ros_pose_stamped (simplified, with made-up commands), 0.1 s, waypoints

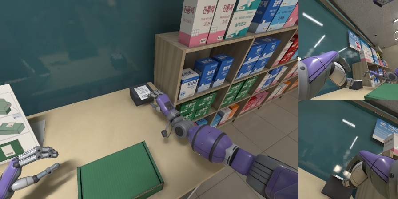R 630 -178 100, 83 31 -46, 46 7 88, 28, tips 15 25 125, 21 69 125, 4 69 126, -12 69 121. L 406 213 141, 34 -88 -35, -53 13 -84, 22, tips 15 -29 125, 21 -65 125, 4 -66 126, -12 -66 121. Base. Head -17 42. Camera 150 -24 560, 71 -21 -67, -29 -96 0
right_pose: {position: {x: 0.6303, y: -0.1781, z: 0.1003}, orientation: {x: 0.518, y: 0.679, z: 0.441, w: 0.276}}
right_gripper: {position: 0.0283}
right_thumb: {thumb_x: 0.0150, thumb_y: 0.0253, thumb_z: 0.1246}
right_index: {index_x: 0.0211, index_y: 0.0686, index_z: 0.1249}
right_middle: {middle_x: 0.0038, middle_y: 0.0685, middle_z: 0.1256}
right_ring: {ring_x: -0.0123, ring_y: 0.0693, ring_z: 0.1214}
left_pose: {position: {x: 0.4065, y: 0.2133, z: 0.1411}, orientation: {x: 0.332, y: -0.750, z: 0.572, w: 0.028}}
left_gripper: {position: 0.0217}
left_thumb: {thumb_x: 0.0148, thumb_y: -0.0286, thumb_z: 0.1247}
left_index: {index_x: 0.0212, index_y: -0.0651, index_z: 0.1253}
left_middle: {middle_x: 0.0039, middle_y: -0.0656, middle_z: 0.1255}
left_ring: {ring_x: -0.0121, ring_y: -0.0663, ring_z: 0.1213}
base: {forward: 0.0000, left: 0.0000, turn_left: 0.000}
head: {pan: -0.289, tilt: 0.732}

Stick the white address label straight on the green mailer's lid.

right_pose: {position: {x: 0.6523, y: -0.1742, z: 0.0803}, orientation: {x: 0.521, y: 0.677, z: 0.440, w: 0.275}}
right_gripper: {position: 0.0247}
right_thumb: {thumb_x: 0.0150, thumb_y: 0.0283, thumb_z: 0.1241}
right_index: {index_x: 0.0210, index_y: 0.0688, index_z: 0.1250}
right_middle: {middle_x: 0.0038, middle_y: 0.0665, middle_z: 0.1256}
right_ring: {ring_x: -0.0123, ring_y: 0.0668, ring_z: 0.1214}
left_pose: {position: {x: 0.4067, y: 0.2134, z: 0.1410}, orientation: {x: 0.328, y: -0.752, z: 0.571, w: 0.033}}
left_gripper: {position: 0.0218}
left_thumb: {thumb_x: 0.0147, thumb_y: -0.0287, thumb_z: 0.1247}
left_index: {index_x: 0.0212, index_y: -0.0654, index_z: 0.1254}
left_middle: {middle_x: 0.0039, middle_y: -0.0656, middle_z: 0.1256}
left_ring: {ring_x: -0.0121, ring_y: -0.0661, ring_z: 0.1212}
base: {forward: -0.0004, left: 0.0001, turn_left: 0.000}
head: {pan: -0.285, tilt: 0.735}
